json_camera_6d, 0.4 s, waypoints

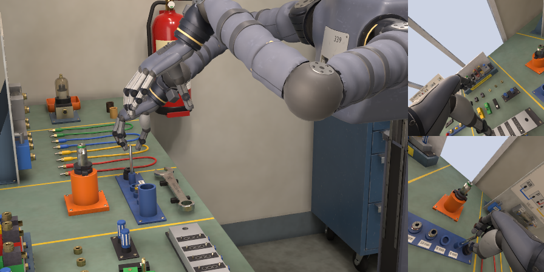R -191 24 1785, -10 93 35, -98 -4 -18, 18, tips 15 30 124, 21 63 125, 4 63 125, -12 64 122, -28 66 110. L -87 -58 1336, 2 95 31, 97 -10 23, 96, tips 15 12 123, 21 -106 124, 4 -106 125, -13 -107 122, -28 -104 102. Base. Camera 697, -2 -95 -31
{"right": {"position": [-0.191, 0.024, 1.785], "rotation": [0.153, 0.367, -0.918, -0.983, -0.038, -0.179], "gripper": 0.018, "thumb": [0.015, 0.030, 0.124], "index": [0.021, 0.063, 0.125], "middle": [0.004, 0.063, 0.125], "ring": [-0.012, 0.064, 0.122], "little": [-0.028, 0.066, 0.110]}, "left": {"position": [-0.087, -0.058, 1.336], "rotation": [-0.253, -0.299, 0.920, 0.967, -0.099, 0.234], "gripper": 0.096, "thumb": [0.015, 0.012, 0.123], "index": [0.021, -0.106, 0.124], "middle": [0.004, -0.106, 0.125], "ring": [-0.013, -0.107, 0.122], "little": [-0.028, -0.104, 0.102]}, "base": [0.000, 0.000, 0.000]}

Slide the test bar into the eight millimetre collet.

{"right": {"position": [-0.190, 0.059, 1.796], "rotation": [0.153, 0.374, -0.915, -0.983, -0.039, -0.181], "gripper": 0.008, "thumb": [0.015, 0.035, 0.124], "index": [0.021, 0.056, 0.125], "middle": [0.004, 0.057, 0.125], "ring": [-0.012, 0.058, 0.122], "little": [-0.028, 0.058, 0.110]}, "left": {"position": [-0.087, -0.058, 1.336], "rotation": [-0.253, -0.299, 0.920, 0.967, -0.099, 0.234], "gripper": 0.096, "thumb": [0.015, 0.012, 0.123], "index": [0.021, -0.106, 0.124], "middle": [0.004, -0.106, 0.125], "ring": [-0.013, -0.107, 0.122], "little": [-0.028, -0.104, 0.102]}, "base": [0.000, 0.000, 0.000]}
